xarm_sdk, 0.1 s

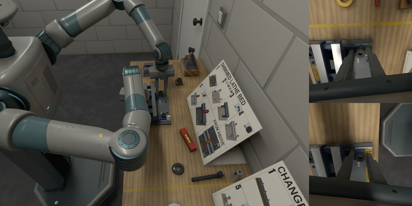R 494 -4 53, 1 0 -100, -98 20 -1, 34. L 632 164 54, 0 0 -100, 99 11 0, 34. Base. Camera 545 -615 769, 4 69 -72, 100 -6 0
right.set_servo_cartesian([494.1, -4.2, 52.8, -179.6, -0.1, -101.6])
right.set_gripper_position(223)
left.set_servo_cartesian([632.2, 164.4, 54.4, 179.8, 0.2, 96.3])
left.set_gripper_position(225)
base.move(0.0, 0.0, 0.0)

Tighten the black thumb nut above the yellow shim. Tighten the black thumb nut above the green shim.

right.set_servo_cartesian([494.0, -3.7, 52.8, -179.6, -0.1, -101.8])
right.set_gripper_position(0)
left.set_servo_cartesian([632.3, 164.9, 53.3, 179.8, 0.2, 96.3])
left.set_gripper_position(0)
base.move(0.1, -0.1, 0.0)
